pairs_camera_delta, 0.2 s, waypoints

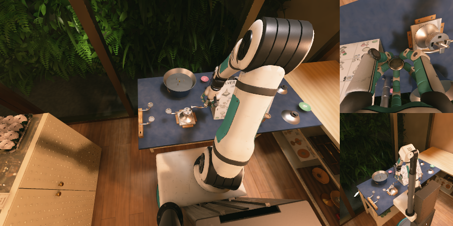R 262 -67 880, -1 53 85, -51 -73 46, 33, tips 0 -25 147, 24 -8 147, 14 20 147, -14 19 147, -24 -8 146. Base. Camera 896, 0 -52 -85

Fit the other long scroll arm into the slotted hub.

position x=-1 y=+1 z=+2 rotation rx=+0.2 ry=+0.1 rz=-0.1 grip=-15 thumb thumb_x=+0 thumb_y=+12 thumb_z=-6 index index_x=-16 index_y=+6 index_z=-9 middle middle_x=-8 middle_y=-16 middle_z=-8 ring ring_x=+9 ring_y=-12 ring_z=-6 little little_x=+14 little_y=+2 little_z=-6 | base forward=+0 left=+0 turn_left=+0.0
